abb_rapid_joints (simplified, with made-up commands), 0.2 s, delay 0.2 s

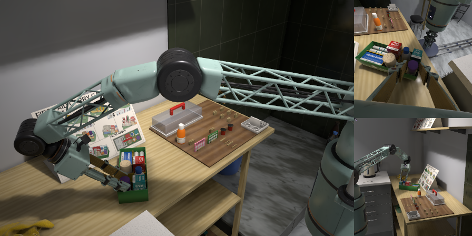R joints -51 73 45 -9 106 -12, 599 616 96, -31 -63 -71, -90 44 0, 47. Torso joints 165. Camera -123 1015 847, 62 -58 -52, -69 -73 0
MoveAbsJ [-50.9,73.0,45.5,-9.5,105.6,-11.7], v10, fine, tool0;
g_MoveTo 47.3;
Set_torso [165.3];

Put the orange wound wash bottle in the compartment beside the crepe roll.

MoveAbsJ [-51.2,73.7,39.9,-9.9,110.2,-12.8], v150, fine, tool0;
